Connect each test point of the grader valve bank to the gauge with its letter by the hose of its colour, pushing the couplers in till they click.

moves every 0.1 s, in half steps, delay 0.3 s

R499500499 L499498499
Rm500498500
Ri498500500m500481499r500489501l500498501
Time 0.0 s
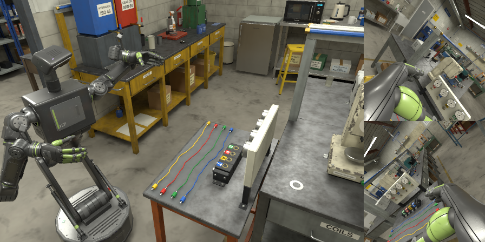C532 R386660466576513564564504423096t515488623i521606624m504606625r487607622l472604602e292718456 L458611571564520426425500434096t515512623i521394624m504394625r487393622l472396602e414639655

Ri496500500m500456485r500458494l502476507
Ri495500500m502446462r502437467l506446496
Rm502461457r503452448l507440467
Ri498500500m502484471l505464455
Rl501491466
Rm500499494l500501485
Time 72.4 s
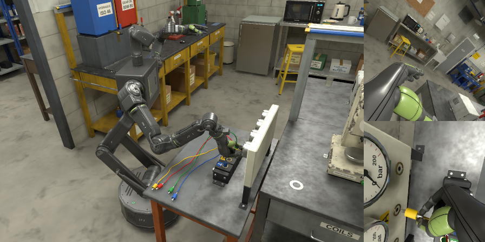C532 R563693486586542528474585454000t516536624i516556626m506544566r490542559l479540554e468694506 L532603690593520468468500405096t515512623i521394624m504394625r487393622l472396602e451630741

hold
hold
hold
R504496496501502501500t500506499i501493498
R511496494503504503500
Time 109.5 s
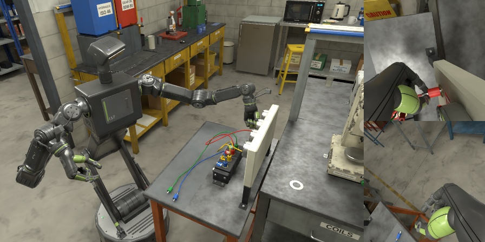C532 R417662426583551523498544410010t515529625i515565625m507543574r490540566l479539559e334689451 L593691527511551414485416448000t512458623i515440626m507456564r490457557l478458551e520674584

L518490484
hold
L518492481497498494500
hold
hold
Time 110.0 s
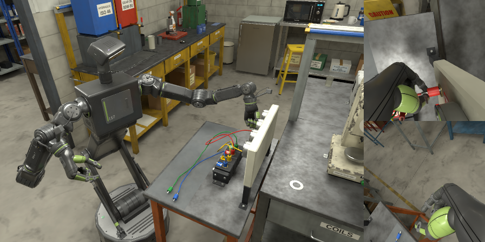C532 R417663426583551523498544410010t515529625i515565625m507543574r490540566l479539559e334689451 L593690527510551415486416448000t511456622i515438626m507455563r490457556l478458551e521673583

L508502491493506490500
L504508499488510483500
L499510501488510483500
L494508503491508489500e492522534
L494504500i503515495
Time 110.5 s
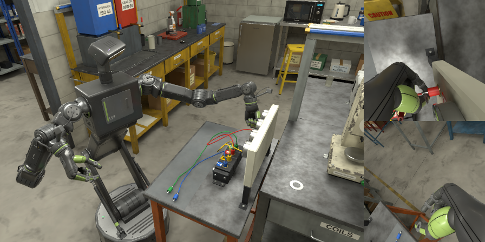C532 R417663426583551523498544410010t515529625i515565625m507543574r490540566l479539559e334689451 L594690527511550414484416448000t513456622i515438626m507455563r490457556l478458551e521674584

L496502499
hold
hold
Lt499487495
hold
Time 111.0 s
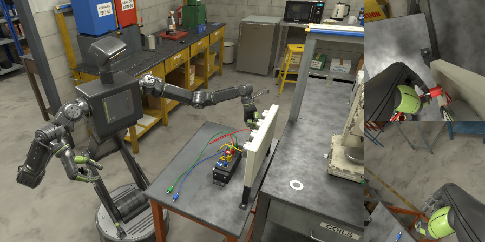C532 R417663426583551523497544410010t515529625i515565625m507543574r490540566l479539559e334689451 L594691528510545411474415454000t515460624i517442626m507455563r490457556l478458551e519679590

hold
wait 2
L495490511t499491497i500509497
L489474523500502497500t500498499i500502499
L476440527501512490500t500503500i500498500
L461412521502524480500t501513501i500490501m500501503r500501502l500501502
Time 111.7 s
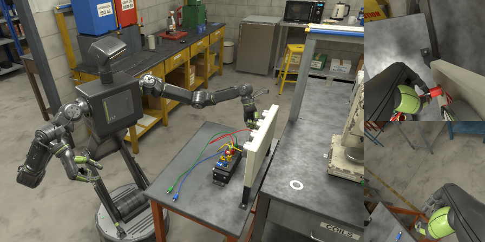C532 R417663426583551523497544410010t515529625i515565625m507543574r490540566l479539559e334689451 L593691528510545411474415454000t515460624i517442626m507455563r490457556l478458551e519679590

L445410494504532473500t500512501i499492500m500501504r500503503
L433430460504534473500m500501507r500502506l501502505
L420462434502532474500t500504501i499499500m499500505r500501504l500501504
L411488420501528479500m499499504r500500503l500500503
L408500417501524482500t500501500m500500502r500500502l500500502
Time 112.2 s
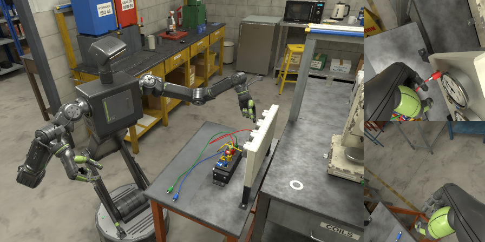C532 R417663426583551523497544410010t515529625i515565625m507543574r490540566l479539559e334689451 L583674530501546411453422459007t515468624i516436625m507456566r490460559l478459553e519677597

L405500417501522482500m500500502r500500502
L404500418501524482500m500500502r500500502l501500501
L407500418504524482500m500500502r500500502l501500501e495512462
L408500417504522482500r500500502
L408498417501522482500l500501501
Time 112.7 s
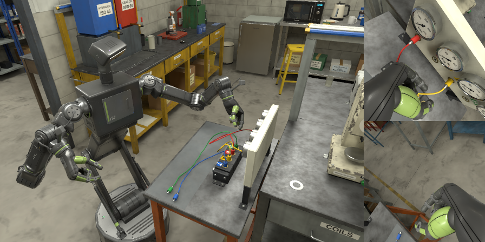C532 R417663426583551523497544410010t515529625i515565625m507543574r490540566l479539559e334689451 L559672508490549414430435471010t515471624i515435625m506456572r490460564l478460558e517683592

L405500417501524482500m500501501
L405504420501526482500l500501501
L404522435502528477500
L406542456504530476500e484524485
L408564478502532474500e483534512
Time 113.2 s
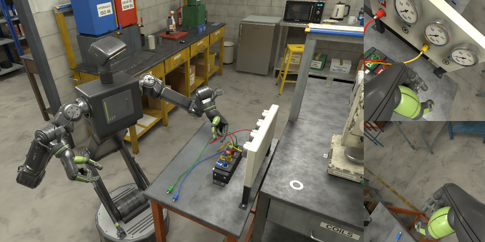C532 R417663426583551523497544410010t515529625i515565625m507543574r490540566l479539559e334689451 L534673485481555419415449486010t515471624i515435625m506457574r490460566l478461559e515686578

L411578492502534472500
L414584497504536470500
L414584497504536473500
L415590496504534473500
L419592497502532474500e475534523
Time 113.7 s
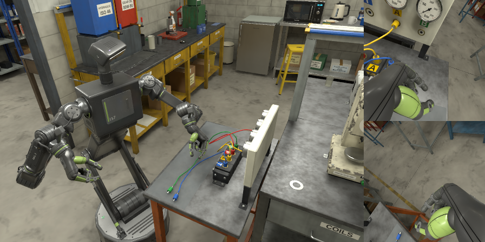C532 R417663426583551523497544410010t515529625i515565625m507543574r490540566l479539559e334689451 L508689476472563428405472512010t515471624i515435625m506457574r490460566l479461560e510693575

L431592497502528477500e476530522
L445588500501522482500e476528519
L458570501501516487500
L469550501501512490500
L484526502
